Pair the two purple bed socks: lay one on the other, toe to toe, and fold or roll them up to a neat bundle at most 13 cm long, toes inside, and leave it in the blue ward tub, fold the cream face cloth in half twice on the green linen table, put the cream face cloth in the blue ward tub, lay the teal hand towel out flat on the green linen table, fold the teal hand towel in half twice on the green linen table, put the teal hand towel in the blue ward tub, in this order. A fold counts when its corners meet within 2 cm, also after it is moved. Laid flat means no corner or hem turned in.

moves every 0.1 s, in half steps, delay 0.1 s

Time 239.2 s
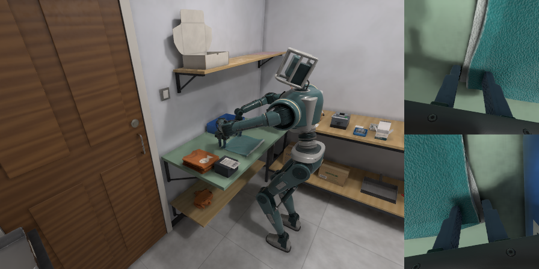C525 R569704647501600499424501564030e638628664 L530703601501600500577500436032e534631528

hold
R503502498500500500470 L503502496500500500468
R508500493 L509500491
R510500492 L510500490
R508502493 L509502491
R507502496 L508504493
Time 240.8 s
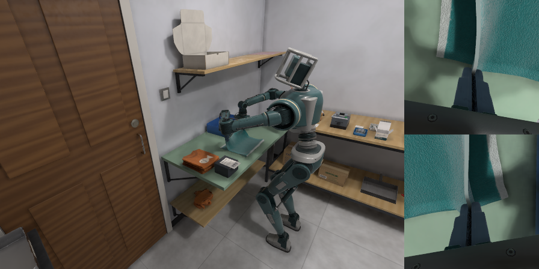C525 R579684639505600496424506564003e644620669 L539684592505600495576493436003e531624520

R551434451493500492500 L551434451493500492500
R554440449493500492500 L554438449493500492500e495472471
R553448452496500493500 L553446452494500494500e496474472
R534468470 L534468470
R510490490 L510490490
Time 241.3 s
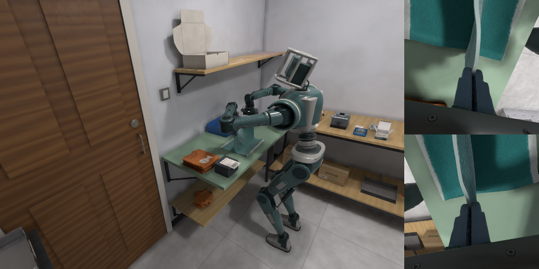C525 R593668626510599492424513564003e649612672 L554668579510599491576487436003e530617511

hold
hold
hold
hold
hold
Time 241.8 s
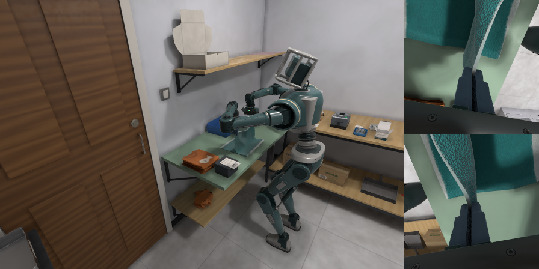C525 R593668625511599491424514564003e649612672 L554667579511599491576486436003e530616511

hold
hold
hold
hold
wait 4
R477520517497500499500 L478522519499500498500
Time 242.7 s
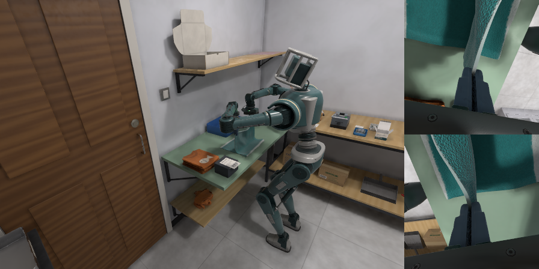C525 R593668625511599491424514564003e649612672 L554667579511599491576486436003e530616511

R456542536496500497500 L457544538
R447552545 L447552545496500497500
R448550543499500498500 L448550543
R452548541499498498500e472516483 L452550541499500498500
R453550540499500498500 L452552541
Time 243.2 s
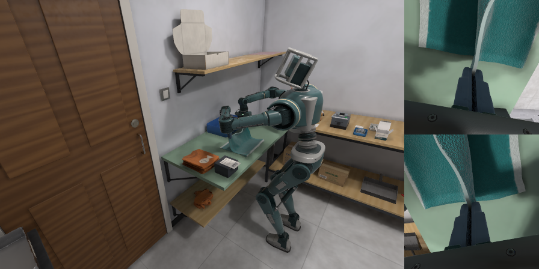C525 R581679635513599489424517563003e644617670 L542679589513599489575483437003e530621519

R458552535496500497500 L459554537499500498500
R465554531496500497500 L465554528496500497500
R471550525498500497500 L471552525495500496500e514516538
R473546522497500495500 L474548523497500495500e514514542
R477544520495500496500 L475542521497500495500
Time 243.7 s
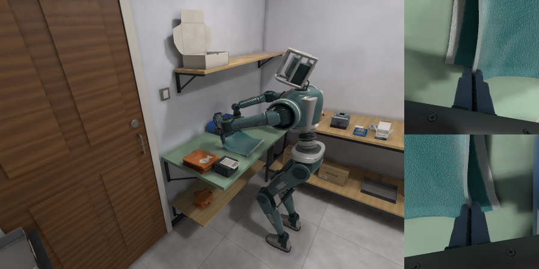C525 R571693644517598486425522563003e635624663 L532694598517598486575478437003e533627531

R480538518496500497500 L479538516496500497500
R488522511499500498500 L490522510497500499500
R495506503
hold
hold
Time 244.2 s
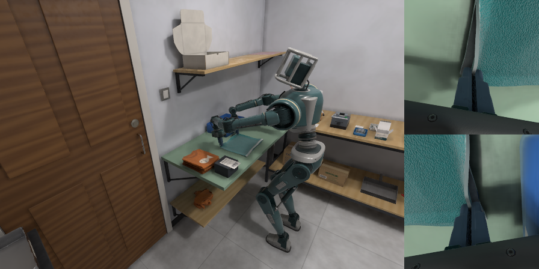C525 R567700647519597484426524562003e629628657 L528700601518597484574476438003e537630538

hold
hold
L498498501
hold
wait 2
R500500500500500500521 L500500500500500500521
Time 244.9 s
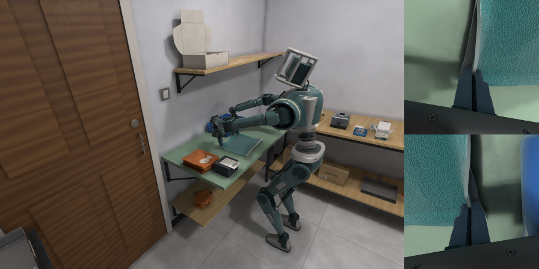C525 R567700647519597484426524562003e630628657 L528700601518597484574476438003e537630538

hold
hold
hold
hold
hold
R494486506503500505500 L491486505504500503500
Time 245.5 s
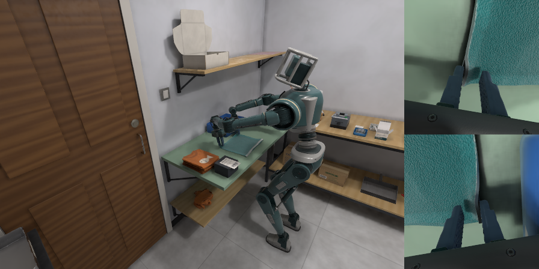C525 R567700647518597484426524562024e630628657 L528700601518597484574476438024e537630538

R481462520510500513500 L479462516509500509500
R490444535518500520500 L476446514515500519500
R520438548523500524500 L482440496522498527500
R533450539519500522500e570458555 L493452488523498524500
R519476517e537480525 L501476493
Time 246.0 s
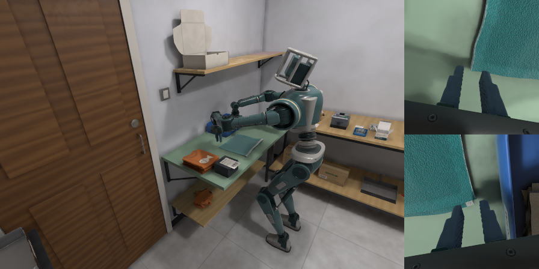C525 R567689654505600496423506564024e637621665 L523689602505600495577493436024e533625531

R502496503501500502500e507494505 L499496498
hold
hold
hold
hold
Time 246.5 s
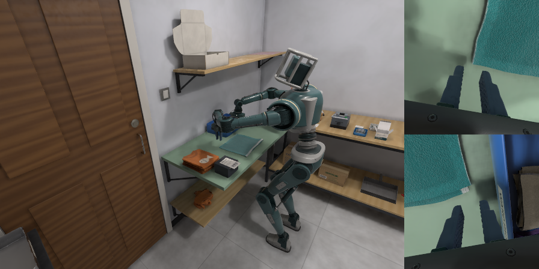C525 R569686656500600500423500564024e642618668 L523686601500600500577500436024e532624526

R500502500
R500502500 L500502500
hold
L500502500
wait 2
R518500479500524500528 L517498511500514500528e501492511
R536498457500550500500 L534496524500528500500
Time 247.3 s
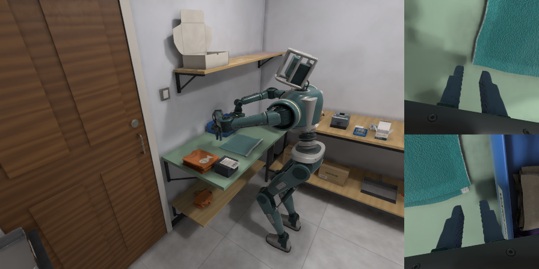C525 R569686656500600500423500564024e642618668 L523687601501600500577500436024e532624527

R542496452500558500500 L541494528501534502500
R541498450500558500500 L540496526500534500500
R541498450500558500500 L538494527500532500500
R542498447498558501500 L539494529500532500500
R543496449498558501500 L539494529500532500500
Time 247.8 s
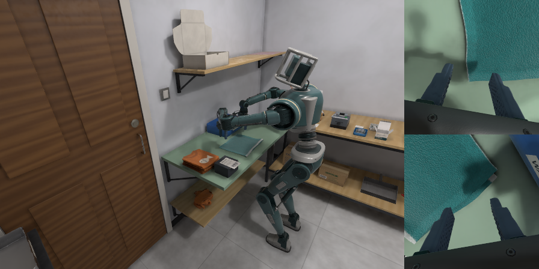C525 R580686643500600500465500594052e648618671 L533685608500600500555500417052e533623533

R541496450500558500500 L537494525500532500500
R541496450500558500500 L537494525500534500500
R540498448498558501500e508506502 L538496527500532500500
R541498450498558501500e505504502 L538496527500532500500
R541496450500558500500e503506501 L538494527500532500500
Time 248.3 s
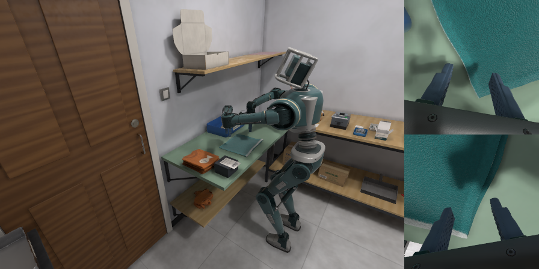C525 R592685629500600500519500598052e652620673 L544684616500600500526500404052e536623541

R541496450500558500500e499510498 L538494527500532500500
R537498452498556501500e498512497 L537496525500530500500
R523500471497534499500 L522498515500518500500
R509500491
R501500497500502500500 L500500500
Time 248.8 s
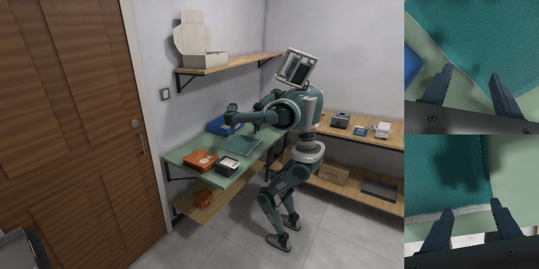C525 R601684617500600500561500579052e652623672 L553683622500600500500500400052e539622548

hold
hold
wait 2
B500498500
B500491500
B500484500
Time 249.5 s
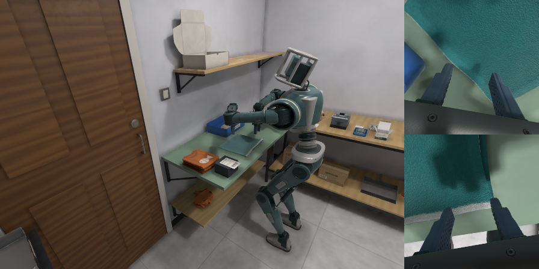C525 R602684617500600500563500578052e652623673 L554683622500600500500500400052e539622549

B500479500
B500480500
B500487500
hold
hold
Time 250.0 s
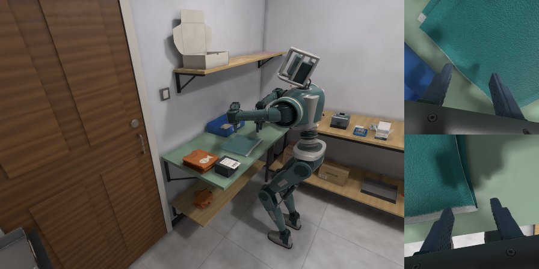C525 R608684624500600500563500578052e658623680 L560683630499600500500500400052e545622556

hold
hold
hold
hold
L522502527500528500500
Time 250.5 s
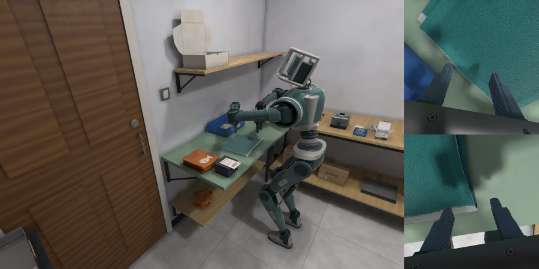C525 R608684624500600500563500578052e658623679 L559683629499600500500500400052e545622555

L543504554500554500500
R501500502 L554504564499564498500
R501502502 L553508562497562499500
R501522502497500502500 L546528554497556502500
R504546503493500504500 L539550545495548503500
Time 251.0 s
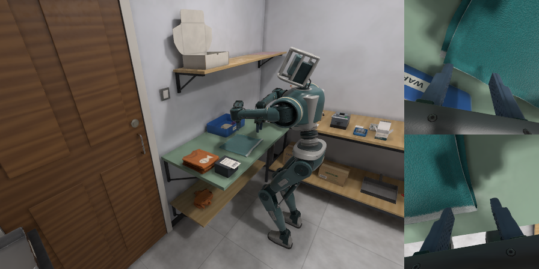C525 R608684624500600500563500578052e658623680 L570684642500600499457499410052e554622569

R505564504494500506500 L521566525493528504500
R502574503494500506500 L505572509494510506500
R501570502 L498568501
R501560502 L499556498e514522504
R499534498 L499532498
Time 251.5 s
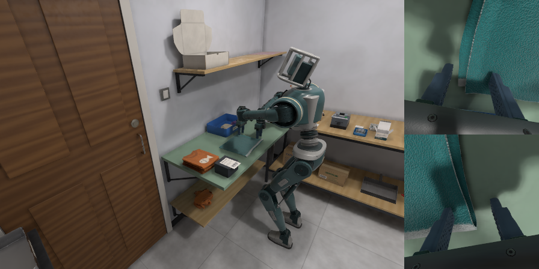C525 R608699625496600495563506578052e664632679 L575699649496600494437493422052e566630579

hold
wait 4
L500508500
R500508500 L500510500
hold
hold
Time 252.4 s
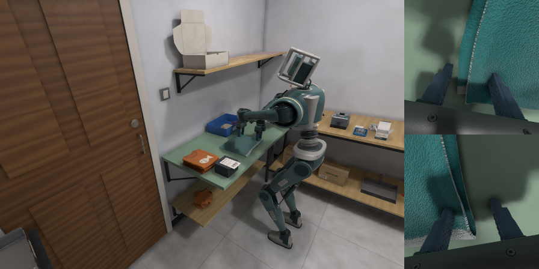C525 R608705625495600495563507578051e664634679 L575704648495600494437493422052e567631579

hold
R497508495501500497460 L496510493502500499460
R490504485501500497460 L489506483502500499460
R486504483502500499460 L483504477499498498460
R486504483502500499464 L484506479499498498490
R490504487 L487508484499500498490
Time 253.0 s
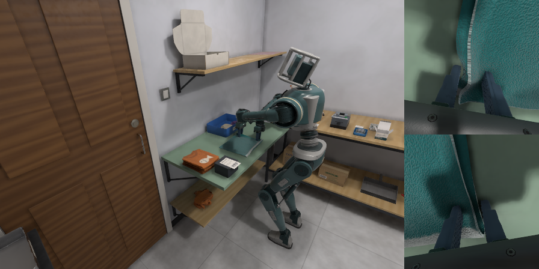C525 R606704622495600495562507578023e661635677 L573704646495600495437493422027e564631577

R496506493 L492510490500500500490
L497510495500498500490
L500510500501500497490
L500510500499500498490
L502510499500500500493
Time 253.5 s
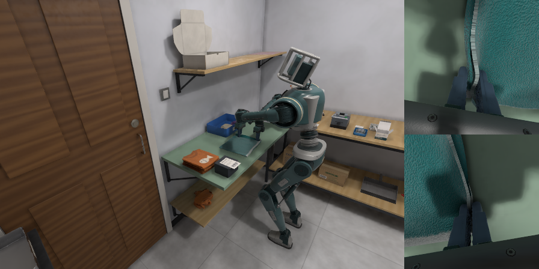C525 R605704621495600495562507578005e659635676 L571704644496600495437493423012e562631575

L502510499502500499494
hold
L499512498499498498500
hold
hold
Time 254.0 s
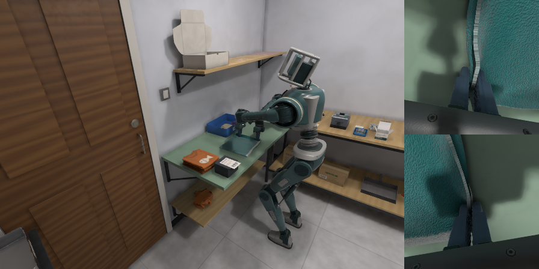C525 R605704621495600495562507578005e659635676 L572704644495600495437493422008e562631575

R510480510505500493500 L506482506506500494500
R518452520509500488500 L514452517510500490500
R520434523511502487500 L518436524514498488500
R523432526515502485500 L522432527516498487500
R526432531516500484500e491450509 L525430532517500486500
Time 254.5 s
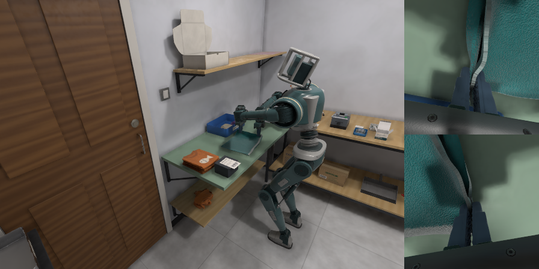C525 R608693625503600502563497578005e658630678 L575693648503600503438504422007e559628574

R526430534518500483500 L527430536519500485500
R525430532518500483500 L525430532520500487500
R516434521517500486500 L516436521519504489500e483476489
R485458490 L485458490513510499500
R456484458502500499500 L456484458509514511500
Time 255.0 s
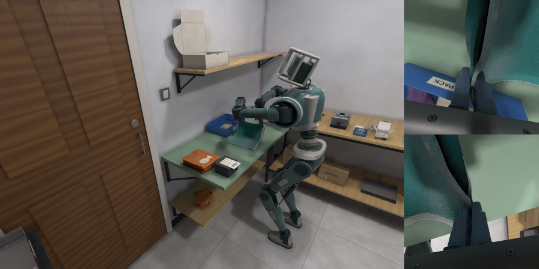C525 R613675632515597518561477576004e655617679 L580675655513597520437524426007e556622572

R444502444497500502500 L443502442506516515500
R442512441493500504500 L442510441504518516500
R444522444494500506500 L447522445503518517500
R447532445494500506500e454518462 L448532447501516518500
R449536448494500506500e458516462 L448536447501514518500
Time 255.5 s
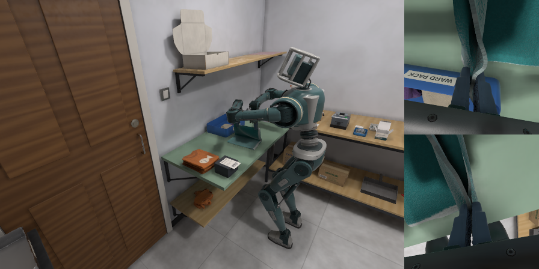C525 R598677617513598514562481576004e639620669 L565677640502597523423516438007e545621556

R452536451494500506500 L451536449500514516500
R471522468 L471522468499508510500
hold
L501500502
R501502502498500501500
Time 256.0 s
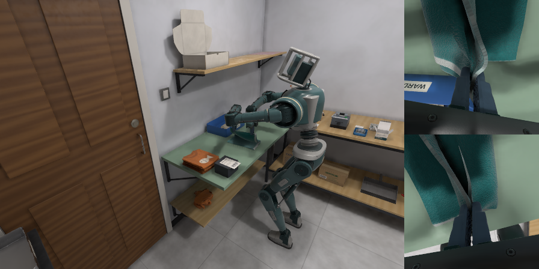C525 R590683608510599511562485577004e631623661 L557683631494597523418508444007e541623546

hold
R500500500
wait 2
R493516483505498497500 L496516489504486482500
R483532466510494494500 L492532477507472464500
R478538457512494493500 L486540471508468457500
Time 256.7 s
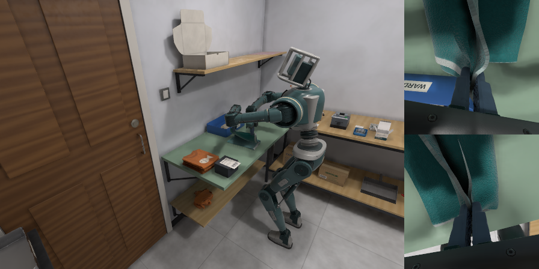C525 R590685607511599512562484577004e630624659 L557684631499597524421513440007e541624544

R480538461512494493500 L490540474509472458500
R483538469511496491500 L490538474509480467500
R482538471511498491500 L486538476511488475500
R484538475510498494500 L485538476513496482500
R486534478509500495500 L487534480512498489500e503518464
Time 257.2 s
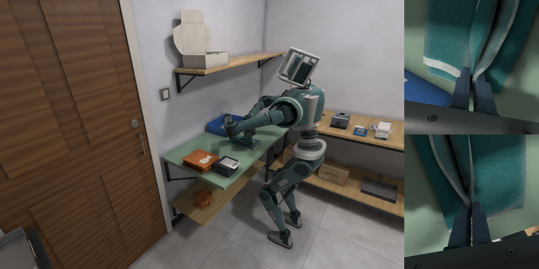C525 R585695597518596523556471577004e620629643 L554695623525590535446543428007e540635529

R491520489 L491520489509498495500
L495506496503500498500
R500502500 L500500500
hold
hold
